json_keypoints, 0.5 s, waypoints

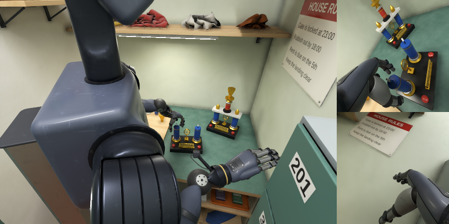R 469 -83 1138, 84 -2 -54, 54 -2 84, 96, tips 15 -12 123, 21 106 124, 4 106 125, -13 107 122, -28 104 102. L 361 428 933, 2 -1 -100, -93 -36 -1, 68, tips 14 -5 124, 24 -88 125, 6 -88 125, -10 -41 66, -21 -40 59. Base. Camera 78 -361 1602, 24 80 -55, 96 -29 -1
{"right": {"points": [367.7, -80.4, 1202.5, 437.9, -82.3, 1089.2, 500.1, -84.1, 1187.1], "thumb": [15.0, -12.1, 123.0], "index": [21.1, 105.7, 124.2], "middle": [4.0, 106.4, 125.3], "ring": [-12.5, 106.7, 121.6], "little": [-28.2, 104.4, 102.2]}, "left": {"points": [359.4, 428.3, 1052.9, 320.1, 411.7, 932.4, 402.4, 443.6, 933.5], "thumb": [14.5, -5.1, 124.2], "index": [24.2, -88.4, 125.4], "middle": [6.1, -88.2, 125.2], "ring": [-9.9, -40.7, 65.8], "little": [-21.2, -39.6, 59.2]}, "base": [0.0, 0.0, 0.000]}

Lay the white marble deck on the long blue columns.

{"right": {"points": [367.5, -80.5, 1202.6, 437.7, -82.4, 1089.3, 499.8, -84.2, 1187.2], "thumb": [14.9, -12.0, 123.1], "index": [21.1, 105.6, 124.3], "middle": [3.9, 106.3, 125.3], "ring": [-12.6, 106.7, 121.6], "little": [-28.2, 104.3, 102.2]}, "left": {"points": [317.8, 472.6, 1077.2, 288.7, 444.8, 955.9, 357.8, 499.4, 958.8], "thumb": [14.5, -4.7, 124.1], "index": [24.1, -88.2, 125.3], "middle": [6.1, -88.6, 125.1], "little": [-20.9, -39.6, 59.3]}, "base": [0.0, 0.1, 0.000]}
